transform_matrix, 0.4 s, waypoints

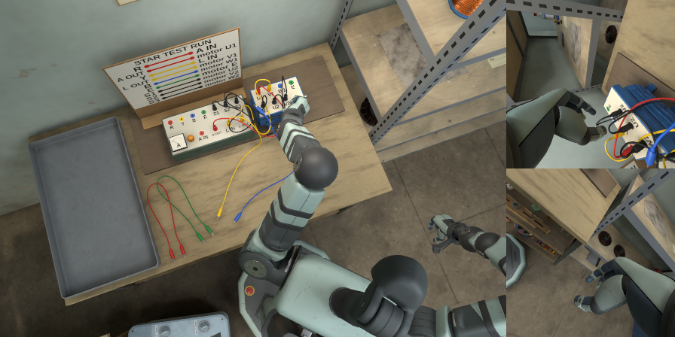R 382 -257 971, -29 -16 -94, 80 49 -34, 17, tips 12 19 104, 13 60 105, 6 36 62, -8 34 55. L 535 333 1076, 29 58 -76, -86 51 6, 14, tips 13 -21 104, 13 -58 106, 5 -37 62, -8 -34 55. Base. Camera 39 218 2268, 21 11 -97, 44 -90 0
right matrix: -0.520 0.803 -0.292 0.382 0.854 0.493 -0.165 -0.257 0.012 -0.335 -0.942 0.971; gripper: 0.017; thumb: 0.012 0.019 0.104; index: 0.013 0.060 0.105; middle: 0.006 0.036 0.062; ring: -0.008 0.034 0.055
left matrix: -0.421 -0.860 0.289 0.535 -0.637 0.507 0.581 0.333 -0.646 0.060 -0.761 1.076; gripper: 0.014; thumb: 0.013 -0.021 0.104; index: 0.013 -0.058 0.106; middle: 0.005 -0.037 0.062; ring: -0.008 -0.034 0.055
base: 0.000 0.000 0.000

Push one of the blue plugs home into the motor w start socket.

right matrix: -0.520 0.803 -0.292 0.382 0.854 0.493 -0.165 -0.257 0.011 -0.335 -0.942 0.971; gripper: 0.016
left matrix: -0.295 -0.922 0.250 0.463 -0.685 0.386 0.618 0.293 -0.666 0.011 -0.746 1.011; thumb: 0.013 -0.022 0.104; index: 0.013 -0.058 0.105
